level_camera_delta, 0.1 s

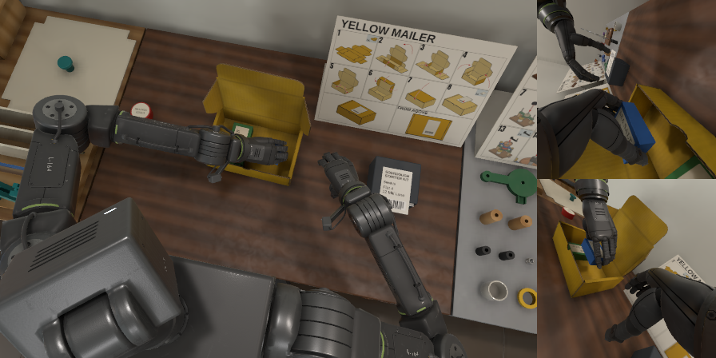R 141 906 271, -7 98 20, -31 -21 93, 70, tips 13 -2 105, 18 80 105, 4 80 105, -10 81 102, -23 79 90. L -9 944 350, 12 88 46, -97 0 25, 76, tips 11 4 105, 18 -88 105, 3 -81 105, -11 -81 102, -23 -80 90. Base. Camera 1830, 0 96 29, 100 0 0

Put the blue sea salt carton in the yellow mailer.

R500500500500500500501t500500500m500500500r500500500l500500500 L501523503500500500485t501481502i500508502m500505500r500503500l500499499
